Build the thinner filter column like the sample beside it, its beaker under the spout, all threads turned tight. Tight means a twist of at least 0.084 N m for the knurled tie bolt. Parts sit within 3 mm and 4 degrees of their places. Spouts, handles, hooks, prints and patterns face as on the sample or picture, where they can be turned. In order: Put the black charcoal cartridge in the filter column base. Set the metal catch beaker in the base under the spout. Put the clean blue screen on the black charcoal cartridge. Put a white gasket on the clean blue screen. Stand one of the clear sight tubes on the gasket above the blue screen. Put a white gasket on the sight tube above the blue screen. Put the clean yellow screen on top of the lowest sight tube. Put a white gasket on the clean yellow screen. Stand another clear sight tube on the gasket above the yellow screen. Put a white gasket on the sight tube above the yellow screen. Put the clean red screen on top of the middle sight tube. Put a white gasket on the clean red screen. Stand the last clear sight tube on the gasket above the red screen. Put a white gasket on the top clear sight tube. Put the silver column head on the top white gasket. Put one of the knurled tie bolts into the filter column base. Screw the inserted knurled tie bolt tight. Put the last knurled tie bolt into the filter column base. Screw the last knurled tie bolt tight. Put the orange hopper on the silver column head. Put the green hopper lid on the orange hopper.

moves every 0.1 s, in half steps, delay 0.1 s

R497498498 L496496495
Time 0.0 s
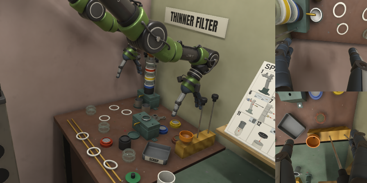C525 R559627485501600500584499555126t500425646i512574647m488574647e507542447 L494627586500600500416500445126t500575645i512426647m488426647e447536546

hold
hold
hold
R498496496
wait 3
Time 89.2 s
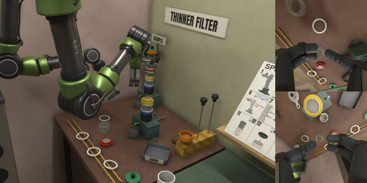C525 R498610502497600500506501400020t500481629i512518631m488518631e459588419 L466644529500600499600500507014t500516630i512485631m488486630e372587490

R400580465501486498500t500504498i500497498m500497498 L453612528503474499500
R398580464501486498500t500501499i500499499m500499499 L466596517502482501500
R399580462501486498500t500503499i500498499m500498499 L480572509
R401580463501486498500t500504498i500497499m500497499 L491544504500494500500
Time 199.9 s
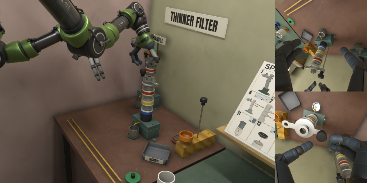C525 R511592519501600500420501560034t500474630i512525631m488525631e459550452 L463602511541589479493526596090t500554646i512447647m488447647e363576484

R511490490502496501500
R526482480502492501500
R555484463500482500500
R580494448500474500500
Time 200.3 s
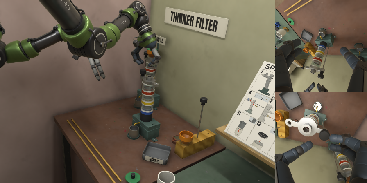C525 R513590517500600501418500558034t500474630i512525631m488525631e460551451 L463602511541589479493526596090t500554646i512447647m488447647e363576484

R600504434500468500500
R612510427500464500500
R615512425500462500500
R618512424501462498500
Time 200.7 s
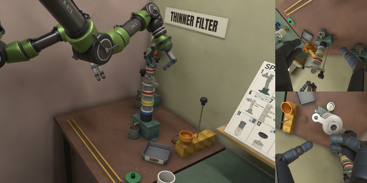C525 R530591507500600500409500541034t500474630i512525631m488525631e465553445 L464602511541589479493526596090t500554646i512447647m488447647e363576484

R618514424501462498500
R615518425501462498500
R615522425501464498500
R614526426501464498500
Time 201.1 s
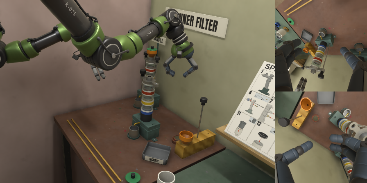C525 R550594494499600500402499520034t500474630i512525631m488525631e472554437 L464602510541589479493526596090t500554646i512447647m488447647e363576484

R611532429501464498500
R602538435501468498500
R579538450501474498500
R554536465501482498500
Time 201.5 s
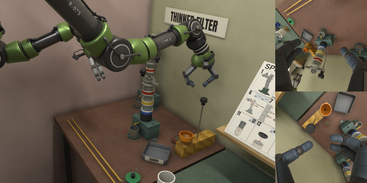C525 R568600483499600500400499500034t500474630i512525631m488525631e481552432 L464602510541589479493526596090t500554646i512447647m488447647e363576484

R527524479
R511510490
hold
hold
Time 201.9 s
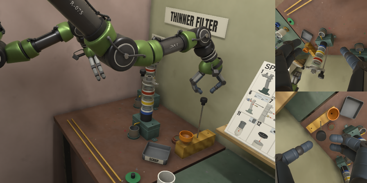C525 R574604479500600500400500494034t500474630i512525631m488525631e484551429 L464602510541589479493526596090t500554646i512447647m488447647e363576484

hold
hold
hold
R497498501
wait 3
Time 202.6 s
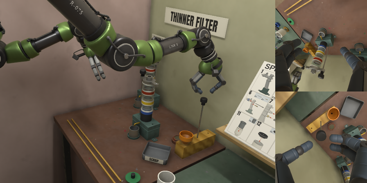C525 R574604479500600500400500494034t500474630i512525631m488525631e484551429 L464602510541589479493526596090t500554646i512447647m488447647e363576484

R498510499
R500524500
R502538501
R501546503
R499542502
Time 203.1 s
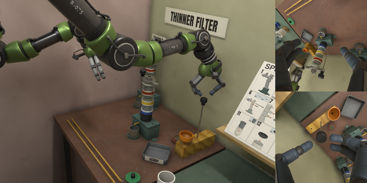C525 R574607479500600500400500494034t500474630i512525631m488525631e485550430 L464602510541589479493526596090t500554646i512447647m488447647e363576484

R497534501
R498520499
hold
hold
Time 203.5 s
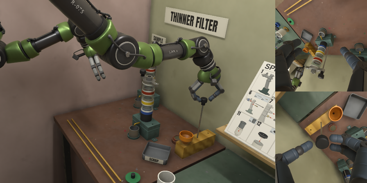C525 R574614480500600500400500494034t500474630i512525631m488525631e485550430 L464602510541589479493526596090t500554646i512447647m488447647e363576484

hold
R497498498t500505500i500496500m500495500
Ri500495500
Rt500505500i500495500m500494500
Rt500505500i500495500m500494500
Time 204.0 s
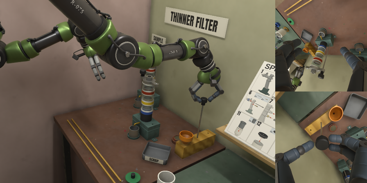C525 R574614480500600500400500494027t500478630i512522631m488522631e485550430 L464602510541589479493526596090t500554646i512447647m488447647e363576484

Rt500505500i500495500m500494500
Rt500500499i500498500m500499500
Rt500502498i500499499m500498498
Rt500504498
R498496499i500498499m500497498
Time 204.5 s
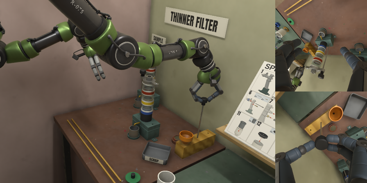C525 R574614480500600500400500494021t500480630i512519631m488518631e485550430 L464602510541589479493526596090t500554646i512447647m488447647e363576484

R498484499
R498468499
R498438499
R497412498
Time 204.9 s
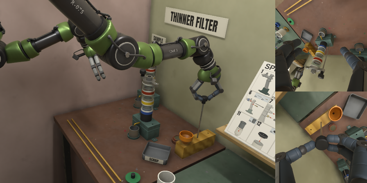C525 R574611480500600500400500494021t500481630i512519631m488518631e485550430 L464602510541589479493526596090t500554646i512447647m488447647e363576484

R493386500
R484374504500496500500
R465370512500492500500
R444376515500488500500
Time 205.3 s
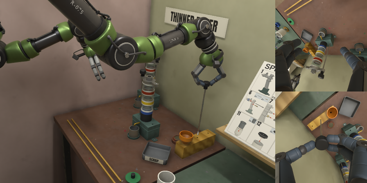C525 R573593480500600500400500493021t500481630i512519631m488518631e484550430 L464602510541589479493526596090t500554646i512447647m488447647e363576484

R427382521500484500500
R417386525500482500500
R414388527500482500500
R411392528499482502500
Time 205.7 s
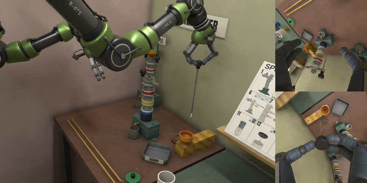C525 R561573484501600501401501485021t500481630i512519631m488518631e481552432 L464602510541589479493526596090t500554646i512447647m488447647e363576484

R410394530499482502500
R408394529499482502500
R404396531499480502500
R402402532499480502500
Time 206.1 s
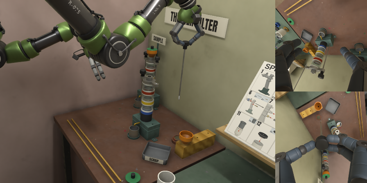C525 R547556489501600501403501474021t500481630i512519631m488518631e478551436 L464602510541589479493526596090t500554646i512447647m488447647e363576484

R399412532499480502500
R400428531500482500500
R415454526500486500500
R438476518500490500500
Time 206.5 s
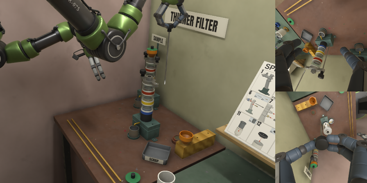C525 R530542495501600501407501464021t500481630i512519631m488518631e475549443 L464602510541589479493526596090t500554646i512447647m488447647e363576484

R463492511499494502500
hold
hold
hold
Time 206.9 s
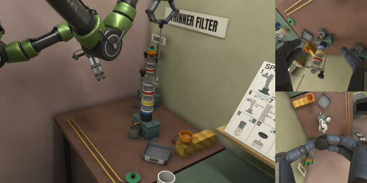C525 R524540497500600500408500461021t500481630i512519631m488518631e472549445 L463602511541589479493526596090t500554646i512447647m488447647e363576484

hold
hold
R497504498
R495510497
R495514497
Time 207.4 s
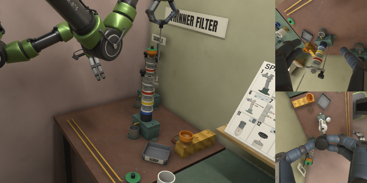C525 R524541497500600500408500461021t500481630i512519631m488518631e472549445 L464602511541589479493526596090t500554646i512447647m488447647e363576484

R495516497
R497516498
R497514498
R498510499
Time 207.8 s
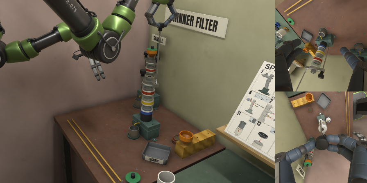C525 R524544497500600500408500461021t500481630i512519631m488518631e471551444 L464602510541589479493526596090t500554646i512447647m488447647e363576484

hold
hold
R498498496
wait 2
R499508497
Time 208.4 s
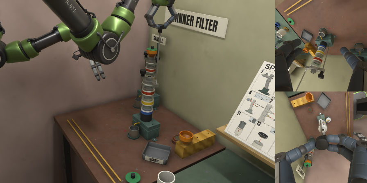C525 R524545497500600500408500461021t500481630i512519631m488518631e470552443 L464602511541589479493526596090t500554646i512447647m488447647e363576484

R499520497
R499542497
R499560497
R501580498
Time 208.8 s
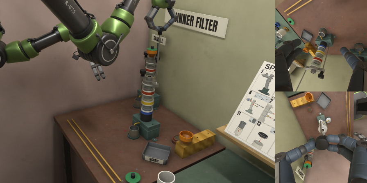C525 R524548497500600500408500461021t500481630i512519631m488518631e469553442 L464602511541589479493526596090t500554646i512447647m488447647e363576484

R501594498
R501602498502500501500
R501604498
R501604498
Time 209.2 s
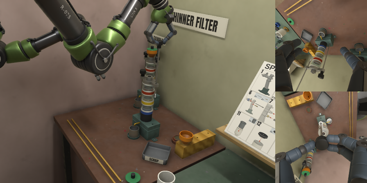C525 R524563497500600500408500461021t500481630i512519631m488518631e465559436 L464602510541589479493526596090t500554646i512447647m488447647e363576484

R499604497502500501500
R499604497
R499600497
R499584497
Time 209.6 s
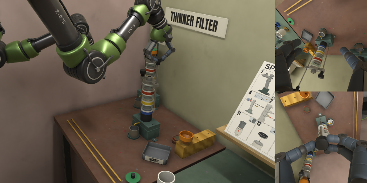C525 R525581497499600501408499461021t500481630i512519631m488518631e460564430 L464602510541589479493526596090t500554646i512447647m488447647e363576484

R499562497i500497498m500498499
R498536499
R498516499500500500500
hold
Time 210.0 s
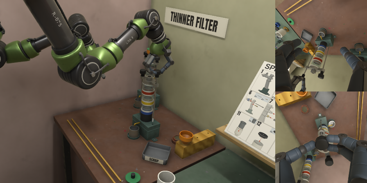C525 R525593497499600501408499461021t500481630i512519631m488518631e458566426 L464602510541589479493526596090t500554646i512447647m488447647e363576484

hold
hold
R498502499
R498504499
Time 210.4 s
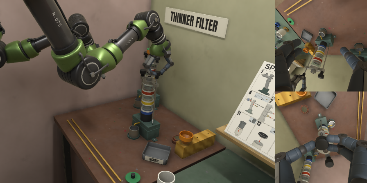C525 R525594497499600501408499461021t500481630i512519630m488518631e458566426 L464602510541589479493526596090t500554646i512447647m488447647e363576484

R498508499
R498508499
R498508499
R498508499
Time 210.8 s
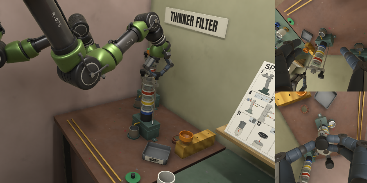C525 R525595497499600501408499461021t500481630i512519630m488518631e458566426 L464602510541589479493526596090t500554646i512447647m488447647e363576484

hold
hold
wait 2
R498504499
R499510497
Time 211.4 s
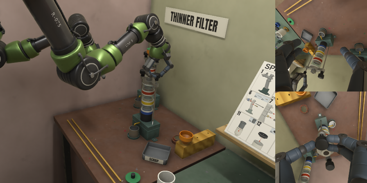C525 R525596497499600501408499461021t500481630i512519630m488518631e457566426 L464602510541589479493526596090t500554646i512447647m488447647e363576484

R499516497
R499516497500502500500
R499512497500516500500
R498504499500532500500
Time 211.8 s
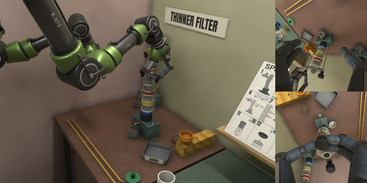C525 R525599497499600501408499461021t500481630i512519630m488518631e457567425 L464602510541589479493526596090t500554646i512447647m488447647e363576484

R498500499500544500500
R498498499500548500500
R498498499500550500500
R498498499500546500500
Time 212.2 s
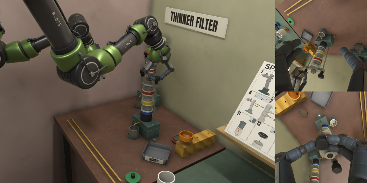C525 R525599497499600501402499481021t500481630i512519630m488518631e457566427 L464602510541589479493526596090t500554646i512447647m488447647e363576484

R498496499500534500500
R498494499
R498490499
R498488499
